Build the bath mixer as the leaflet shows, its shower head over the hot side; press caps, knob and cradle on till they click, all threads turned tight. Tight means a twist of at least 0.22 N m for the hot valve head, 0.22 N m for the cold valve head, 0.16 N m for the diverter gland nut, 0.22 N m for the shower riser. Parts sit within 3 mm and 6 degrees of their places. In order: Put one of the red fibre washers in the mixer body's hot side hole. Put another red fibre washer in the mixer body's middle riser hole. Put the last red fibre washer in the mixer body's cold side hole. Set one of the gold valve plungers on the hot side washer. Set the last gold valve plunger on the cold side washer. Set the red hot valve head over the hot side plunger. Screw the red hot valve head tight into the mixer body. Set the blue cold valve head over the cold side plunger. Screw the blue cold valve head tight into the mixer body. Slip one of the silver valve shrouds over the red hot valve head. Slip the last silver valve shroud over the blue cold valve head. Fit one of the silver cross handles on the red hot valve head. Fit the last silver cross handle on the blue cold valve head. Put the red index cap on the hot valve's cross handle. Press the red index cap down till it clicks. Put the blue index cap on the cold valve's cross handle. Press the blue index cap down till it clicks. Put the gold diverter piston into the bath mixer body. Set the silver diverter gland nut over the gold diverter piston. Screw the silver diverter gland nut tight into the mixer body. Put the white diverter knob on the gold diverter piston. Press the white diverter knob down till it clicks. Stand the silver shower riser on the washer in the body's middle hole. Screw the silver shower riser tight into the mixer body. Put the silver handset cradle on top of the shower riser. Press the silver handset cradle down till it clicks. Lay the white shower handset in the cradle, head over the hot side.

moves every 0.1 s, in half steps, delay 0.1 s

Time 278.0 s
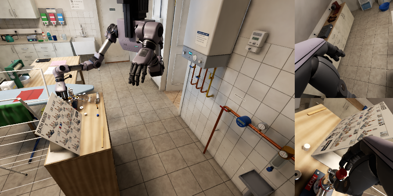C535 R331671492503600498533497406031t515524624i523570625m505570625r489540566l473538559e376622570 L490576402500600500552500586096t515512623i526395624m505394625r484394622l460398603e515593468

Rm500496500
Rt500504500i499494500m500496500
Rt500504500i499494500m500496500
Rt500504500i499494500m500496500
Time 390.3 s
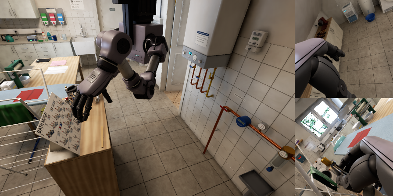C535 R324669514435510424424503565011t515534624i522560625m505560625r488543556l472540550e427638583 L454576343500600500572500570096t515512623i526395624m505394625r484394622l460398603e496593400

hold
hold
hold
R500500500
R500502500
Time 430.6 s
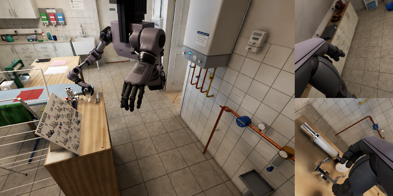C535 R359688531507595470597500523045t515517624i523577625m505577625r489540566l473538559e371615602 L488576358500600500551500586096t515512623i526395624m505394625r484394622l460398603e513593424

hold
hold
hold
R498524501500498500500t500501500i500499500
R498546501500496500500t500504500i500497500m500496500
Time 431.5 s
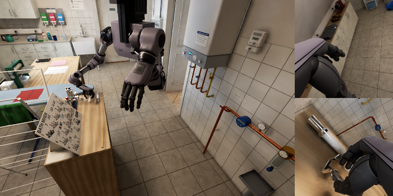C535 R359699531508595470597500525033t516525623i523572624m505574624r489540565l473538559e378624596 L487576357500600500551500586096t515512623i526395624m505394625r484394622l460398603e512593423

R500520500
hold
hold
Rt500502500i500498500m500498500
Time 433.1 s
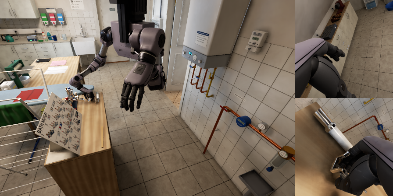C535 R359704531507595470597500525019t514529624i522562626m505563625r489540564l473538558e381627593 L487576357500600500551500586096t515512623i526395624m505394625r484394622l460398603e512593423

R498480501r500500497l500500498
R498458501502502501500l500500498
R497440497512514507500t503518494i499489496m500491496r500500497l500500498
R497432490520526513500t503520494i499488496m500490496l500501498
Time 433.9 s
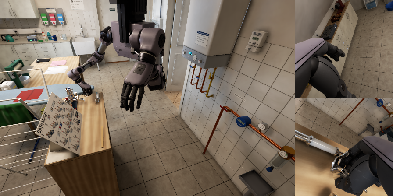C535 R357683529483598497598517493018t515529624i522562625m505563625r488541557l473539552e375619600 L487576357500600500551500586096t515512623i526395624m505394625r484394622l460398603e512593423

R491454484525554524500r500501499l500501499
R487456483522554525500
R485458483520556526500
R485460483518556526500
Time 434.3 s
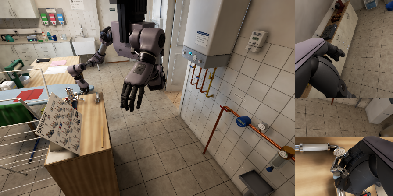C535 R354673527470592523584537460018t515529624i522562625m505563625r488542556l472539551e378623596 L487576357500600500551500586096t515512623i526395624m505394625r484394622l460398603e512593423

R483464484513556525500
R479464483509558526500
R477466484507560525500
R477470484503560526500
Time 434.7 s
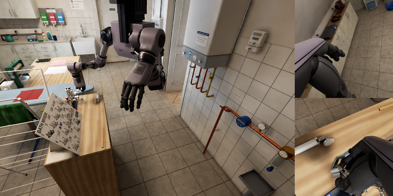C535 R350666525467585541557552437018t515529624i522562625m505563625r488542556l472539551e382628591 L487576357500600500551500586096t515512623i526395624m505394625r484394622l460398603e512593423

R475472484501558525500
R475472484499558525500
R471472485495560526500
R473476485492558525500
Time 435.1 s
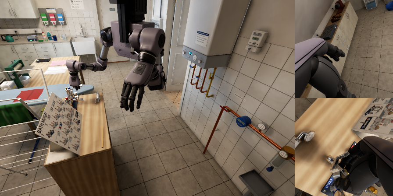C535 R345660521475580555509558419018t515529624i522562625m505563625r488542556l472539551e386634580 L487576357500600500551500586096t515512623i526395624m505394625r484394622l460398603e512593423

R469478486490556524500
R469478484486558525500
R467480486484556525500
R467482486482556524500
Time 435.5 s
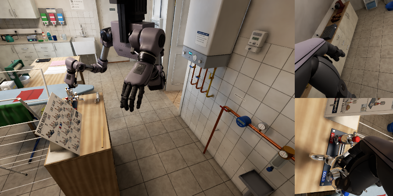C535 R339655519484581556471550419018t515529624i522562625m505563625r488542556l472539551e387636576 L487576357500600500551500586096t515512623i526395624m505394625r484394622l460398603e512593423

R465482487480556524500
R467482486478554525500
R467486486477552523500
R465486487473554524500
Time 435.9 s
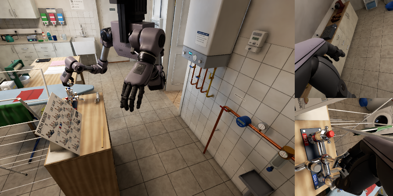C535 R333652516491587548433530432018t515529624i522562625m505563625r488542556l472539551e388637572 L487576357500600500551500586096t515512623i526395624m505394625r484394622l460398603e512593423

R463486487472552525500
R468490488473548524500
R472492489478540519500
R481494493485528513500
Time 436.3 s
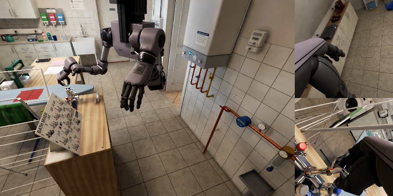C535 R325650512491594532408505461018t515529624i522562625m505563625r488542556l472539551e390638569 L487576357500600500551500586096t515512623i526395624m505394625r484394622l460398603e512593423

R489496497492516508500
hold
hold
hold
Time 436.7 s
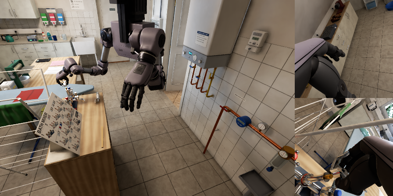C535 R324649512490595530405500468018t515529624i522562625m505563625r488542556l472539551e390638568 L487576357500600500551500586096t515512623i526395624m505394625r484394622l460398603e512593423

R499504502498504499500
R499510502495510497500
R499518502496508499500
R500524500
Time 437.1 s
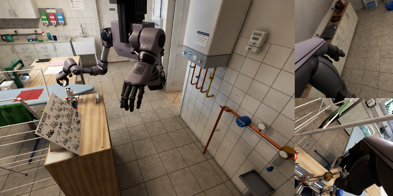C535 R323651512492596528404500472018t515529624i522562625m505563625r488542556l472539551e390638568 L487576357500600500551500586096t515512623i526395624m505394625r484394622l460398603e512593423

R501528502
R501528502
R500526500
R500522500
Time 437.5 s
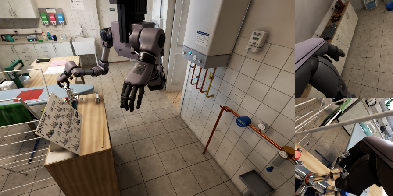C535 R323657512492596528404500472018t515529624i522562625m505563625r488542556l472539551e393639570 L487576357500600500551500586096t515512623i526395624m505394625r484394622l460398603e512593423

R500512500
R500504500
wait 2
Rt501510497i500495498m500495498
Rt500499500i500499500m500499500
Ri500501500m500501500
hold
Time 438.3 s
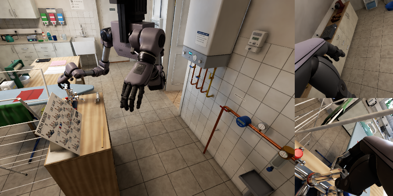C535 R323659512492596528404500472021t514527624i522562626m505563625r488542556l472539551e393639570 L487576357500600500551500586096t515512623i526395624m505394625r484394622l460398603e512593423

Rt501500500i500501500m500501500
Rt500499500i500501500m500501500
Rt500496500i501505500m500506500
Rt500491500i501510500m500509500r500499505l500499504
Rt500494500l501498505
Rt500498500i500505500m500504500r500499505l500498506
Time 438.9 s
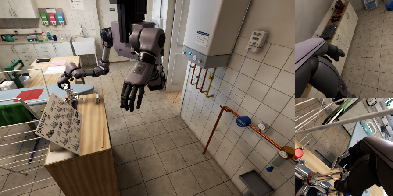C535 R323659512492596528404500472034t515521624i523570626m505571625r488541559l473539553e393639570 L487576357500600500551500586096t515512623i526395624m505394625r484394622l460398603e512593423

Rr500499505l500499504
Rr500499505l500500503
R500494500
R500482500
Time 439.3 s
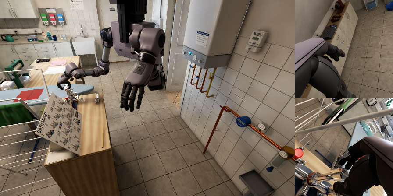C535 R323659512492596528404500472037t515521624i523573626m505573625r489540565l473537559e393639570 L487576357500600500551500586096t515512623i526395624m505394625r484394622l460398603e512593423

R500472500l500500501
R500464500
R505468503
R513480509
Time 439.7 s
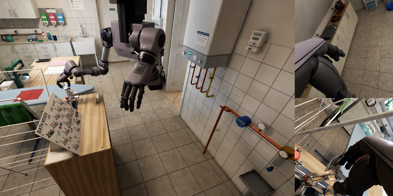C535 R323654512492596527404500472037t515521624i523573626m505573625r489540566l473537560e391638570 L487576357500600500551500586096t515512623i526395624m505394625r484394622l460398603e512593423

R523492516
R529500521
R523506516
R513512509
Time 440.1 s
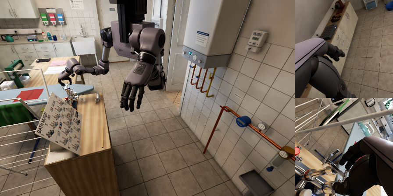C535 R328651515492596527404500472037t515521624i523573626m505573625r489540566l473537560e393638572 L487576357500600500551500586096t515512623i526395624m505394625r484394622l460398603e512593423

R504514501
R502516499
R505520503
R507526504i500501500
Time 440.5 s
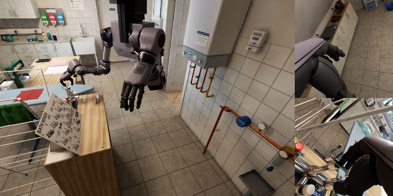C535 R329653516491596527404499472036t515521624i523572625m505573625r489540566l473537560e396639574 L487576357500600500551500586096t515512623i526395624m505394625r484394622l460398603e512593423

R510530506
R512532507
R512534507i500502501
Ri500502502
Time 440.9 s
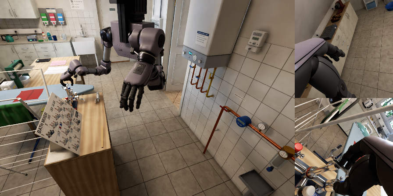C535 R329654516489596526404496472037t515521624i523572624m505573625r489540566l473537560e398639575 L487576357500600500551500586096t515512623i526395624m505394625r484394622l460398603e512593423

R510526506
R507516502
R502508501i500502502
R500498500
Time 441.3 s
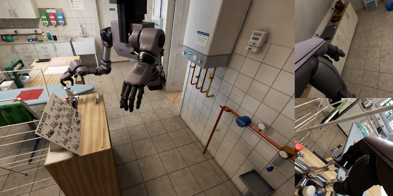C535 R329653516489596526404497472037t515521624i523573625m505573625r489540566l473537560e397639575 L487577357500600500551500586096t515512623i526395624m505394625r484394622l460398603e512593423

R495494497
R485490490
R475492484i500499499
R471498479
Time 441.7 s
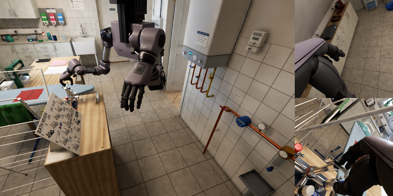C535 R328652515491596527404499472038t515521624i523574626m505573625r489540566l473537560e394639573 L487576357500600500551500586096t515512623i526395624m505394625r484394622l460398603e512593423

R477510484
R487524491
R498534499
R501534502
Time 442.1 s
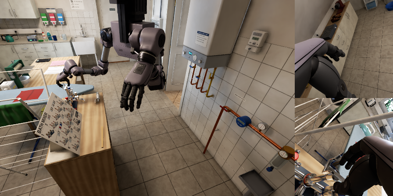C535 R323654512492596528404500472037t515521624i523573625m505573625r489540566l473537560e391638569 L487576357500600500551500586096t515512623i526395624m505394625r484394622l460398603e512593423

R500524500
R500512500
hold
hold
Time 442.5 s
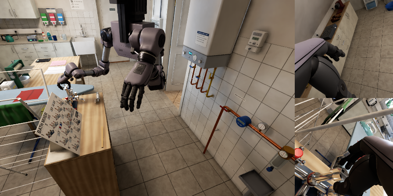C535 R323659512492596528404500472037t515521624i523573625m505573625r489540566l473537560e393639570 L487576357500600500551500586096t515512623i526395624m505394625r484394622l460398603e512593423

Rt500502500i500498500m500498500
Rt500505500i500495500m500495500
Rm500495500
Rt500505500i500495500m500495500
Rt500504500i500495500m500495500
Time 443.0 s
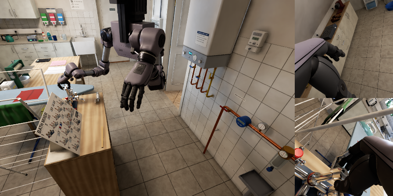C535 R323659512492596528404500472027t515526624i522568625m505568625r489540566l473537560e393639570 L487576357500600500551500586096t515512623i526395624m505394625r484394622l460398603e512593423

Rt500504500i500495500m500495500
Rt500502500i500495500m500495500
Rt500499500i499495500m500494500
Rt500503499i500498499m500498499
Rt501509498i500497499m500497498r500500498l500500498
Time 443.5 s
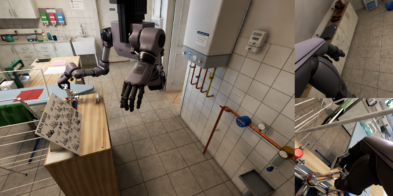C535 R323659512492596528404500472021t515526625i522563626m505563626r489540566l473537560e393639570 L487576357500600500551500586096t515512623i526395624m505394625r484394622l460398603e512593423

Rt501515496i500496498m500496497r500500497
Ri500494498m500494497l500500497
Rr500500497
R498496499r500500497l500500498
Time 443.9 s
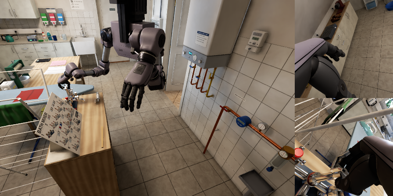C535 R323659512492596528404500472019t515529624i522563625m505563625r489540563l473537557e394639570 L487576357500600500551500586096t515512623i526395624m505394625r484394622l460398603e512593423

R498492499l500500498
R498492499r500500497l500500498
R498492499
Rr500501497l500501498
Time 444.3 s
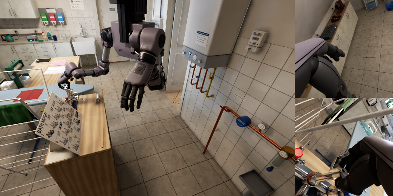C535 R323659512492596528404500472019t515529624i522563625m505563625r489540560l473537555e393639570 L488576357500600500551500586096t515512623i526395624m505394625r484394622l460398603e512593423

hold
Rt500510498i500495499m500495499
Rt500503499i500498499m500498499r500499501l500499500
R500496500t500499500i500501500m500501500l500499501
R500498500
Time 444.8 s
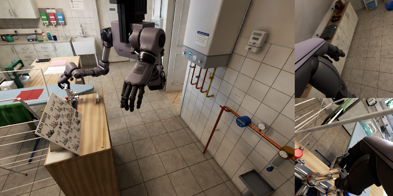C535 R323658512492596527404500472020t515527624i522563625m505563625r489540558l473538553e393639570 L488576357500600500551500586096t515512623i526395624m505394625r484394622l460398603e512593423

Ri500502500m500502500
Rt500500499
R500496500t500498500i500503500m500503500
R500476500t500493500i501507500m500507500r500500502l500500502
R500452500i501507500m500508500r500500505l500500504
